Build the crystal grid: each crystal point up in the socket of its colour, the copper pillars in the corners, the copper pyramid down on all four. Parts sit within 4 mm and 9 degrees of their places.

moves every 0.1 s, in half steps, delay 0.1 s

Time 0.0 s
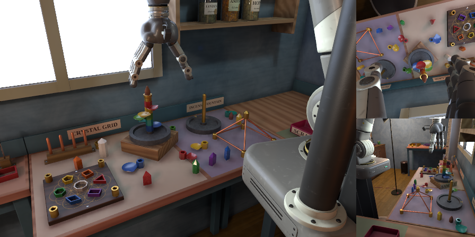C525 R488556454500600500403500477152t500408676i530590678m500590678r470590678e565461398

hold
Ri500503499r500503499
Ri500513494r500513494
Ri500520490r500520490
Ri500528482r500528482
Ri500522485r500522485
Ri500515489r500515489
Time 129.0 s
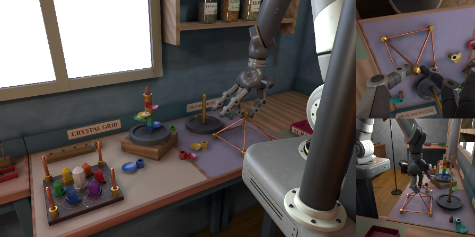C525 R566599477490599497405489472016t500479675i530620661m500519677r470620661e573463406

R494468495498500499500i500492506r500492506
R485454487495500496500i500492506r500492506
R462448468493500496500i500492505m500481492r500492505
R441448450490500497500i500492505r500492505
R430454438488500498500i500494504r500492505
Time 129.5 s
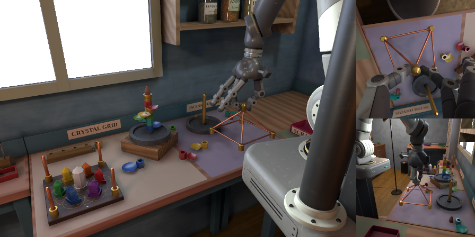C525 R560589472492599494404490472016t500479675i530608670m500519677r470609669e574460399

R424462435488502498500i500493504r500492505
R418470436488502498500r500492504
R415474436490500497500i500497501
R413476439490500497500i500498501
R410480442490502499500i500497501r500496501
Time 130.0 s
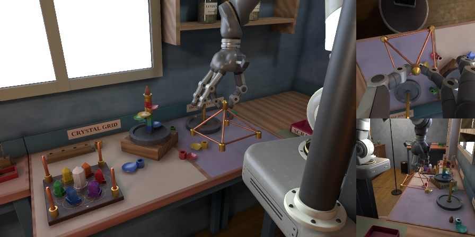C525 R538580454495599485404491474016t500479675i530600674m500519677r470598675e574457389

R409484446493502499500
R408486445494502500500
R406488447494502500500i500497501
R405490451
R404494453
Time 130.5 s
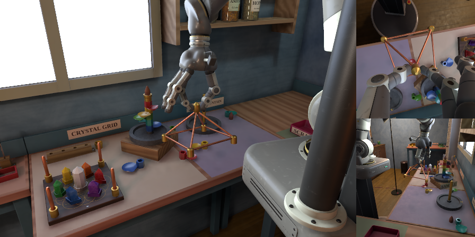C525 R513576439496598480403491477016t500479675i530596676m500519677r470594676e569458387

R402494451
R402494451500502503500
R404494453502502501500
R404492455503502503500e459510496
R401492456505502504500
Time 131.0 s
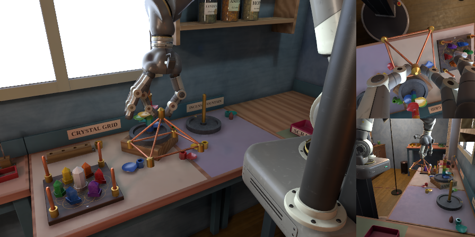C525 R486574426496598480403491478016t500479675i530595676m500519677r470594676e560460388

R401492456507502504500
R402490458507502504500
R400490460507500504500
R400488463509500505500
R399486464510502503500
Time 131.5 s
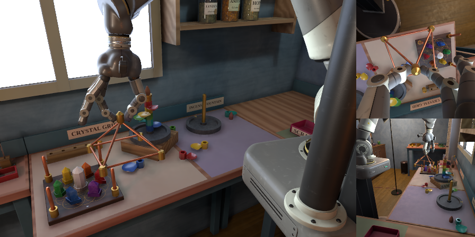C525 R458572415494599487403491478016t500479675i530595676m500519677r470594676e547464387

R398486469510502503500
R403490473510500503500
R412494477509500505500
R435500484509500505500
R461508490
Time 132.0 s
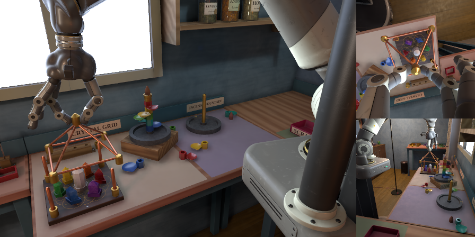C525 R432570408491600496403491478016t500479675i530595676m500519677r470594676e531473386

R484506497503500503500
R497502500
hold
hold
R500508503497498500500
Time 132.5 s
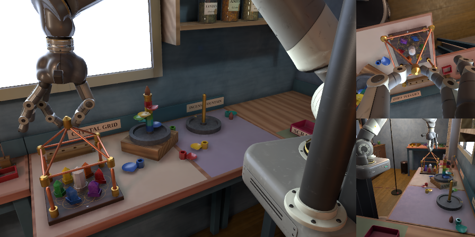C525 R428571407490600498403490478016t500479675i530595676m500519677r470594676e527475385

R499516504
R500520503
R500520500e491506495
R501516498
R501512498
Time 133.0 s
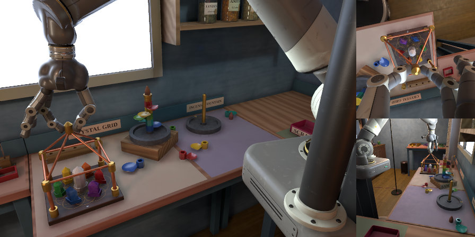C525 R428576407491599497403490477016t500479675i530595676m500519677r470594676e526476386

R503506503
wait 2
Rt500509497m500486495
R500502500t500503499m500495499
Rt500499500m500501500
Rt500498500m500502500
Rt500497500m500503500
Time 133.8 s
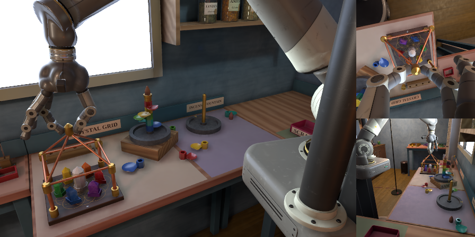C525 R428577407490599497403490477018t500478675i530595676m500519678r470594676e526476386

Rt500496500m500504500
Rt500495500i500514493m500504500r500514493
Ri500520489r500517491
Ri500522486m500502500r500521488
R502490501t500495500i500515489m500505500r500515490
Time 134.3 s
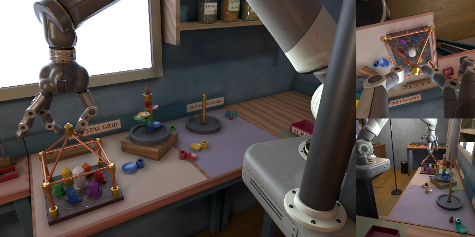C525 R428577407490599497403490477028t500473676i530610669m500525678r470607670e526477386

R502476501t500495500i500511491m500505500r500512491
R507458498i500507494r500509493
R520444496i500505496r500507495
R531434492
R536430491
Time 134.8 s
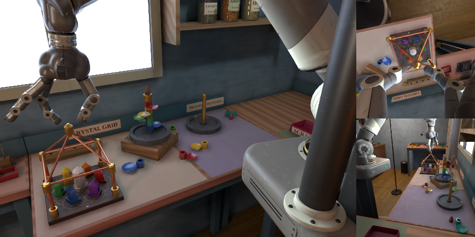C525 R431567407490599497403490477038t500468676i530624657m500530678r470625657e529474385

R535440493
R526454494r500501499
R517472496
R507488498500500497500
hold
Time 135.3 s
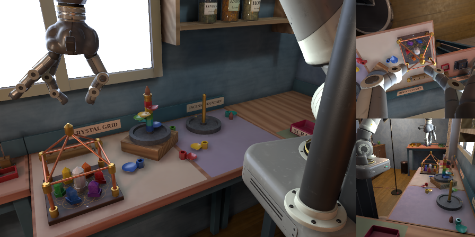C525 R438554405490599497403490478039t500468676i530625657m500530678r470623658e539467382

hold
hold
hold
hold
hold
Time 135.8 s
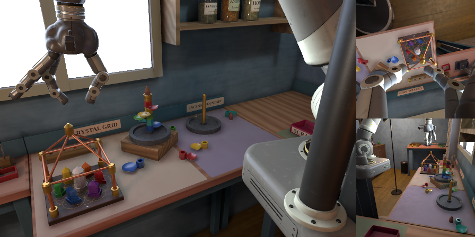C525 R438554405491600497403490478039t500468676i530625657m500530678r470623658e538468382

hold
hold
hold
hold
hold
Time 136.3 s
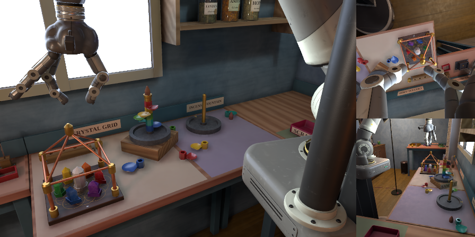C525 R438554405491600497403490478039t500468676i530625657m500530678r470623658e538468382

done
